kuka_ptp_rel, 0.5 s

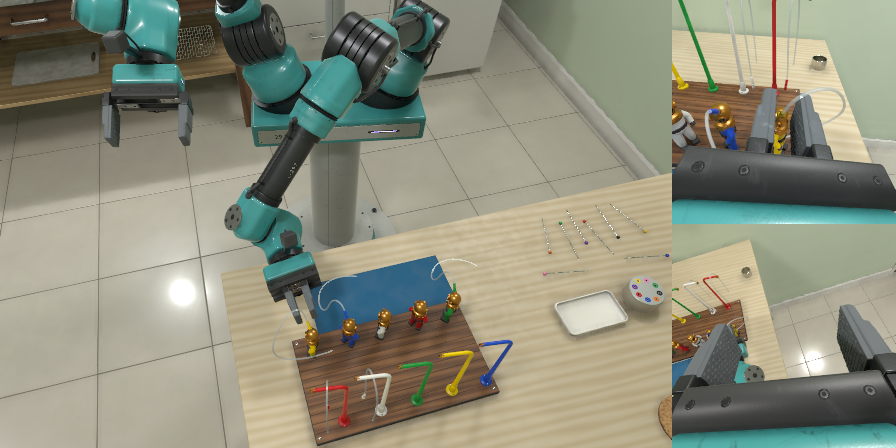R joints 8 4 108 130 -3 26, 604 -335 417, 90 -2 -43, 0 -100 4, 94. L joints -34 71 75 51 -72 127, 763 -122 124, 97 25 -2, 24 -96 -14, 17. Camera 1186 -109 935, -60 6 -79, 9 100 1

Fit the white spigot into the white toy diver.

L: PTP_REL {A1 -1.41, A2 -8.19, A3 2.76, A4 18.90, A5 11.76, A6 -9.40}
